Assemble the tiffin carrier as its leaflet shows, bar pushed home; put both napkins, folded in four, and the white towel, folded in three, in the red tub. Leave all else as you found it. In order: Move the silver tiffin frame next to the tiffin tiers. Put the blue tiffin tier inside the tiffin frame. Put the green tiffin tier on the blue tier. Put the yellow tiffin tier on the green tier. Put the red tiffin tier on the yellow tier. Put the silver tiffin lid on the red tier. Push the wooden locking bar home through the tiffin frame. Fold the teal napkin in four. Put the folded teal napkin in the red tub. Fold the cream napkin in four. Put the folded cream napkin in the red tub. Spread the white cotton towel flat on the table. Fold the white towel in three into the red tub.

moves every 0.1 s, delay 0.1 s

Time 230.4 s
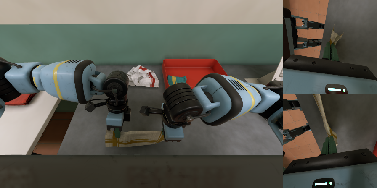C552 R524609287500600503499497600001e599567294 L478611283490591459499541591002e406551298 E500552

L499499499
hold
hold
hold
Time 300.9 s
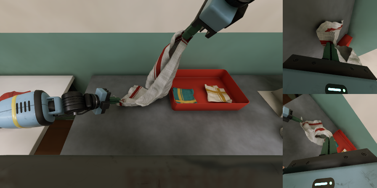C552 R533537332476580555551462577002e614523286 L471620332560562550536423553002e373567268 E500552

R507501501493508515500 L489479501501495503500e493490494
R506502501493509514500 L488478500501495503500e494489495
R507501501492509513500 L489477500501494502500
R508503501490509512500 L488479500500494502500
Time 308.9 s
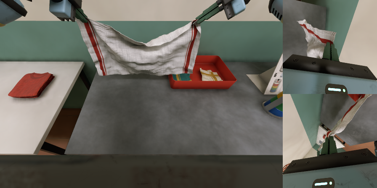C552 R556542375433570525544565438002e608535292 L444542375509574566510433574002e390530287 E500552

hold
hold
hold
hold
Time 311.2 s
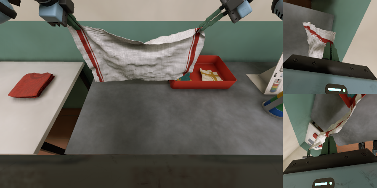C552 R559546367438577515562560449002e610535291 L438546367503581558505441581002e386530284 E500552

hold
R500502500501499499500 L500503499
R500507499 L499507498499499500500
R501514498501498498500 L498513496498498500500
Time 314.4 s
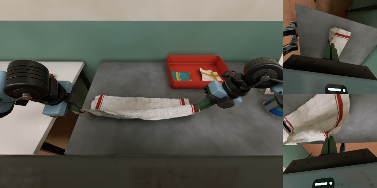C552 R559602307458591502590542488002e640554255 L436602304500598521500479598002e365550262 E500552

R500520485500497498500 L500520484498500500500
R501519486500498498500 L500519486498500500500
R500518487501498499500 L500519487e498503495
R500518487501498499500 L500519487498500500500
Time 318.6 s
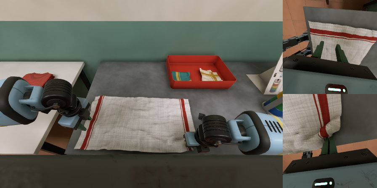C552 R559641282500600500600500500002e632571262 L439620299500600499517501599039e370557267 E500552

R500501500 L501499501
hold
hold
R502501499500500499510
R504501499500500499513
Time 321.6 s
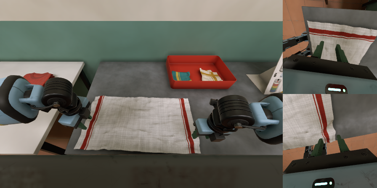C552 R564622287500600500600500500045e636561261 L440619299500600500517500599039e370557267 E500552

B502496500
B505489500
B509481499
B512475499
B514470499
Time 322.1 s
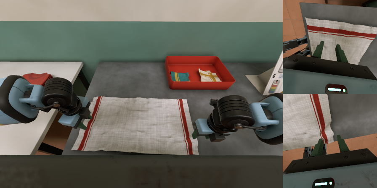C552 R565622287500600501600500500045e637561261 L440619299500600500517500598039e370557268 E500552

B515468499
B515468499
B514470499
B512475499
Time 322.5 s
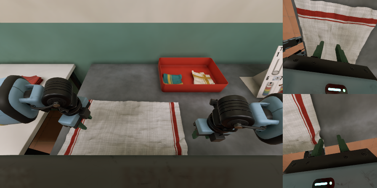C552 R564623287500600500600500500045e636561261 L440619299500600500517500599039e370557267 E500552

B510481499
B506488499
hold
hold
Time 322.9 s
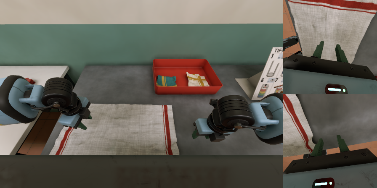C552 R564623287500600500600500500045e636561260 L440619299500600500517500599039e369557267 E500552

hold
hold
hold
hold
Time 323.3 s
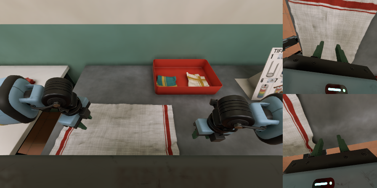C552 R564623287500600500600500500045e636561261 L440619299500600500517500598039e370557267 E500552

hold
L500500500
R495500499 L503500503500503500500
R490500497 L507500506500506500503
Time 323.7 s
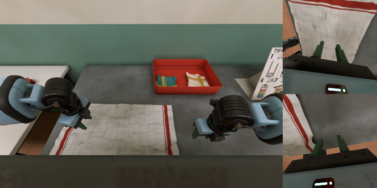C552 R564623287500600500600500500045e636561261 L440619299500600500517500598039e370557268 E500552

R481500494 L512500512500510500500
R474501492500501500500 L517500517500514500500
R470501491 L520500519500517500500
R468500491500501500500 L521500520500518500500
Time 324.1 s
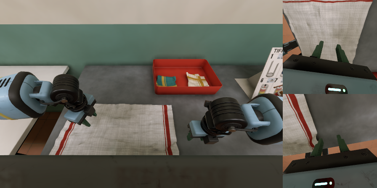C552 R557623285500600500600500500045e632564267 L445619304500600500531500595042e374558273 E500552

R468500491 L521500520500518500500
R468500490e470512527 L521500519500519500503
R468501491500501500500e469511526 L522501518500519500500
R468501491e466512524 L523502517501518500500
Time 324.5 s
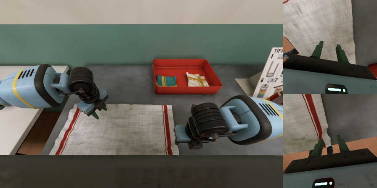C552 R541623280500600500600500499045e616572282 L455619313500600499559501581045e386559284 E500552

R468502492e465513521 L523502515501518500500
R468503493500501500500e465512518 L523503514500518500500
R468503493 L525505513500518500500
R470503494 L527506511500518500500
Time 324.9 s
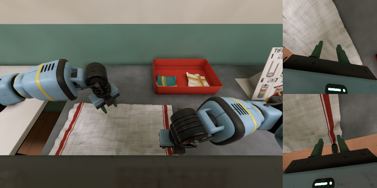C552 R529624277500600500600500497045e604576288 L464620319500600500577500564045e393559290 E500552

R471504495 L528507508500518500500
R471505496500501501500 L529506507500518500500
R470505497 L529507506500518500500
R470505497 L530508505501518500500
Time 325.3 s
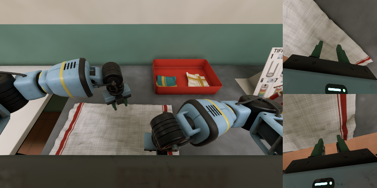C552 R516625275500600500600500496045e590581293 L476623323500600499591500541045e404561296 E500552

R470505497500500500500 L530509505501518500500
R471505496e468497508 L529508505500518500500
R472505496500501500500e469489511 L528508505500518500500
R474505498e473493507 L526507505500516500500
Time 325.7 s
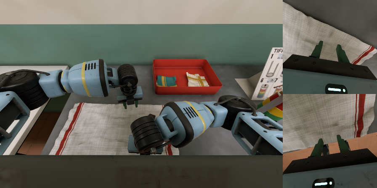C552 R501628273500600500600500496045e572581297 L490627326500600500599500511045e420563301 E500552

R480504498 L520506503500512500500
R487502498 L513503502500508499500
hold
L501500500
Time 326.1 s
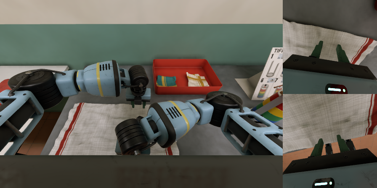C552 R493629272500600500600500495045e566581297 L498629327500600500600500495045e426563302 E500552

L500500500
R500500500
hold
R500503501 L500503500
R501507501500500500503 L500507500500500501503
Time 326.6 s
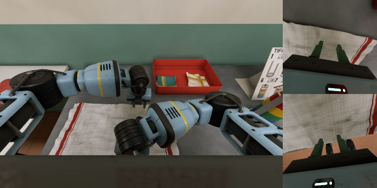C552 R493629272500600500600500495045e566581297 L498629327501600500600499495045e426563301 E500552

R501513501 L500514500
R501517501 L501518500501500500500
R501518501 L501519499
R501516501 L500516500
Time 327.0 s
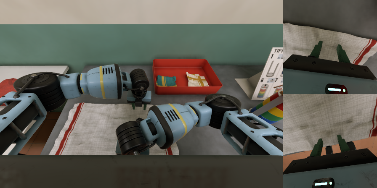C552 R494635273500600500600500495048e567584295 L498636327500600500600500495048e427567301 E500552

R501512501 L500513500
R501509500 L500509500
R500506500 L500506500
R500504500
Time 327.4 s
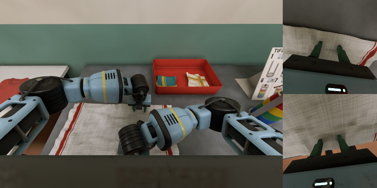C552 R494640273500600500600500495048e568586294 L498640327500600500600500495048e428569300 E500552

L500502500
hold
hold
R500501500
R500501500500500500495 L500501500500500501495
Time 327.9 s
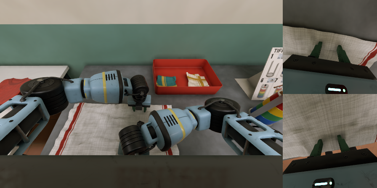C552 R494641273500600500600500495048e568586294 L498641327500600501600500495048e428569300 E500552

R500501500
hold
hold
R500501500500500500496 L499502500500500500496
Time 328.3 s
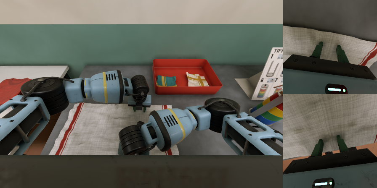C552 R494641273500600500600500495043e568586294 L498641327500600501600500495043e428569300 E500552

hold
hold
R500501501500500500496 L499501500500500501496
hold
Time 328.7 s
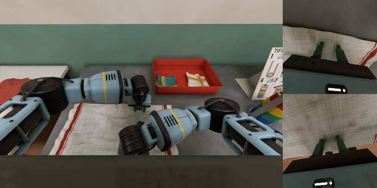C552 R494641273500600500600500495035e568586294 L498641327500600501600500495035e428569300 E500552

hold
R500501500500501500496 L499502500500500500496
hold
R500501500500500500500
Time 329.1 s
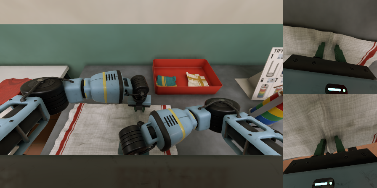C552 R494641273500600500600500494031e568586294 L498641327500600501600500495031e428569300 E500552

R500501500500500500495 L499501500500500501495
hold
hold
hold
R500501500500500500497 L499501501500500500497
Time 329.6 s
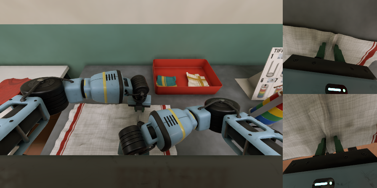C552 R494641273500600500600500494026e568586294 L498641327500600501600500495027e428569300 E500552

hold
hold
L500501500
R500501500500500500495 L500501500500500500495
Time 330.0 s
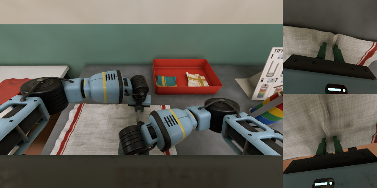C552 R494641273500600500600500494023e568586294 L498641327500600501600500495024e428569300 E500552

hold
hold
hold
R500501500500500500496 L500501500500500501496
hold
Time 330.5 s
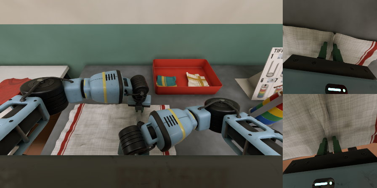C552 R494641273500600500600500494015e568586294 L498641327500600501600500495015e428569300 E500552

hold
R500501500500500500496 L499501500500500500496
hold
hold
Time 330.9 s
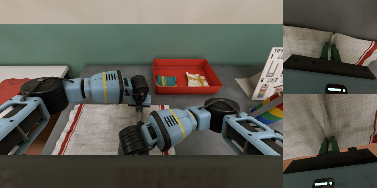C552 R494641273500600500600500494011e568586294 L498641327500600501600500495011e428569300 E500552

R500501500499500500494 L500501500500500500495
R500501500499500500494 L500501500500500500495
R500501500500500500500 L500501500500500500495
hold
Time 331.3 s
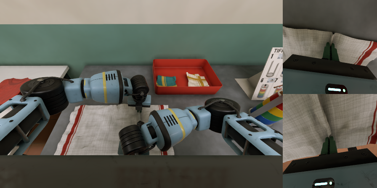C552 R494641273500600500600500494002e568586294 L498641327500600501600500495003e428569300 E500552

hold
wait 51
R500498501 L499498500
R499494502 L499493500
R498486503 L499486500
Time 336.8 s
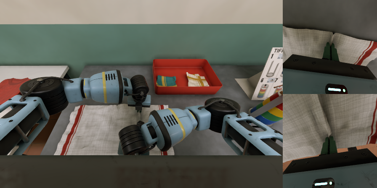C552 R494640273500600500600500494002e568586294 L498640327500600501600501495002e427569300 E500552

R498480503 L498479500
R498475503 L497473501
R498471503500499499500 L497471502500499500500
R498468504500498498500e492480509 L496469504500498499500
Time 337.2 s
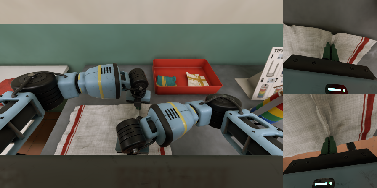C552 R493629275500600500600500495002e566581297 L497629327500600501600500495002e425563301 E500552

R499468505500498498500e492471512 L495468504499498498500
R500468506500497498500e494465514 L494467505499497497500
R501470506500496497500e494462513 L494469505500496498500
R501469506500496497500e494461511 L494469506500496497500
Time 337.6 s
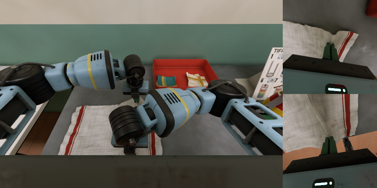C552 R493616277503600500600497500002e563567302 L494615329503600501600497500002e421556302 E500552

R502470506500496497500e496467507 L494471506500496497500
R503474506499495497500e498470505 L494474506500495497500
R504477506499495497500e499469504 L496476505500495497500
R503486504e499480502 L497486503
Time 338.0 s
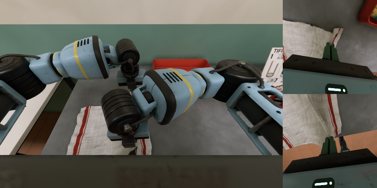C552 R494605279507600500600493506002e562556305 L492605332507600501600493506002e418552302 E500552

hold
R500500500
hold
R500500500
R502494502501498498500 L499494502500498499500
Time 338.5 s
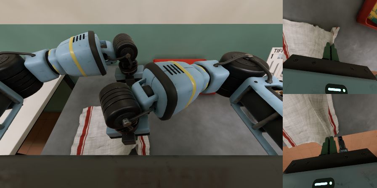C552 R494602280508600500599492507002e562551305 L491602332508600501599492507002e416551302 E500552

R504486505501496497500 L497486504500495497500
R506482506500494497500e502481501 L495481505501494496500
R508482507500493496500e505473501 L494482504501493496500
R510483508501492496500e505473500 L494483505500492496500
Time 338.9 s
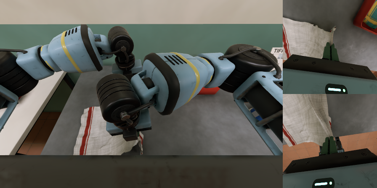C552 R496596282512599502598488514002e562546305 L490596334512599502598488514002e414549301 E500552

R511483509501492496500e506475499 L495483505500491496500
R512484509500491496500e508475498 L494484505501490496500
R512484509501490496500e507475497 L494484504502490496500
R512486509501490495500e507477496 L494486503501490496500e489492496
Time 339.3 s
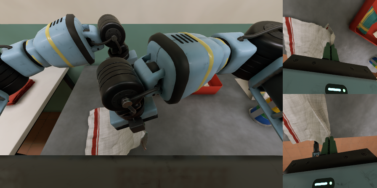C552 R502588286518598505594482528002e566532304 L487588336518598506594481529002e409546299 E500552

R514486510501489495500e508475495 L494486503501489496500
R514486512502489496500e509476494 L495485503502489495500
R515487511502488496500 L495487502502489495500
R515486511502488495500e510484495 L495486502502488496500
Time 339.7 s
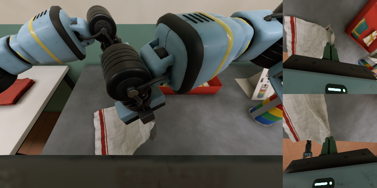C552 R508583291523597511587475543002e570524303 L485582337523597512587474543002e404543298 E500552

R514487512502488495500e510478493 L495487501502488496500
R514486513503489496500e512478492 L496486500503488496500
R514486512503489496500e511482493 L496487499503488496500
R514486512503489496500e512479490 L497485499504489496500
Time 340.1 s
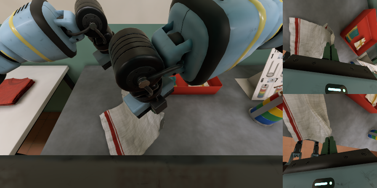C552 R513577295526595518578468555002e573517300 L483577337525595519577469555002e401542296 E500552

R514487512503489496500e511481490 L497487499503489496500
R512485512503489496500e513486492 L498486498503489496500
R511484512503489496500 L498484498504490496500
R511485511503490497500 L498485498504490497500
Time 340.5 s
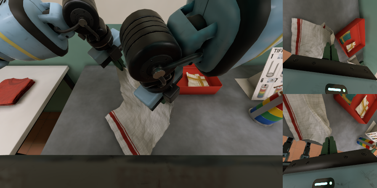C552 R519570301527592528564461566002e580508296 L482570337527592529564460566002e397539294 E500552

R512486511504490497500e514489491 L499486497503490497500
R512485512504490497500e513481486 L501484497503490497500
R512484511504491497500e513484487 L501484496504490497500
R512484511504491497500e515491490 L501484495504490497500
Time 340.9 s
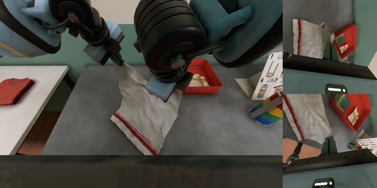C552 R524564305527589536553455572002e584504292 L481564335526589537553455572002e397537293 E500552

R511485512504490497500 L502485496504490497500
R511485512504490497500 L503485496504491497500
R511485512504490498500 L503485496504491498500
R511485512504490498500 L503484495504490498500
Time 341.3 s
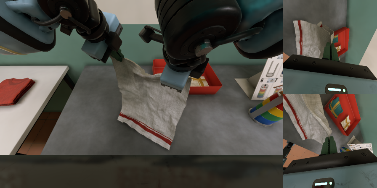C552 R529558310524586546540448576002e591501288 L482558334524586546540449576002e397533293 E500552

R512484512504490498500 L504484495505490498500
R512484512505490498500 L505485495505490498500
R511485512505490498500 L505485495505490498500
R511485512505490499500 L505485494505490498500
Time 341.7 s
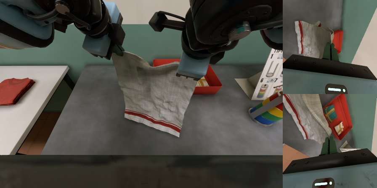C552 R534551316519582555527442577002e599501285 L484551331519582555527442577002e400528294 E500552

R511485512505490499500 L506484494505490499500
R510485512505490499500 L507484494505490499500
R510485512505491499500 L508485493505490499500
R511484512505491499500 L508485493505490499500
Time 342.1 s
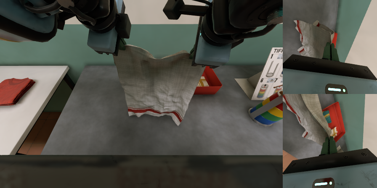C552 R539544322511576564513436575002e610504279 L487544328510576564513435575002e407521295 E500552

R510484512505490499500 L508485493505490499500e516478499
R509486511504491499500 L508485493505491499500e514472494
R508488509504492500500 L507486494504492500500e515470492
R506491507503494500500 L505491496503494500500e511476492
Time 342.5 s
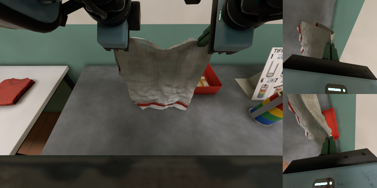C552 R543538326504573568503431573002e615505275 L490538326503572569503431572002e412513294 E500552

R504492504503496500500 L504492497502496500500e507483494
R501499502501498500500 Le502493497
L500498500
L500500500
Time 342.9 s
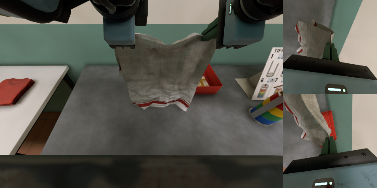C552 R544535327500570571500429570002e619507273 L491535325499571571500429571002e416505292 E500552

hold
hold
hold
R501500500 L499500500
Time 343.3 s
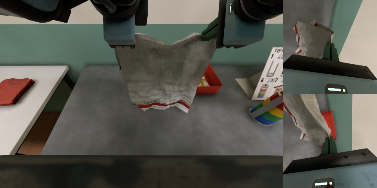C552 R544535327500570571500429570002e619507273 L492535325499571571500429571002e416505291 E500552

L498500500
R502500500 L498500500
R502500500 L498500500
hold
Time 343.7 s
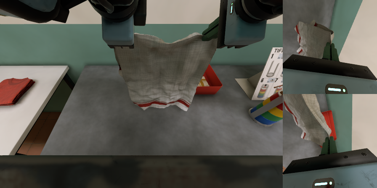C552 R545535327500570571500429570002e619507273 L491535325499571571500429571002e415505291 E500552

hold
hold
hold
hold
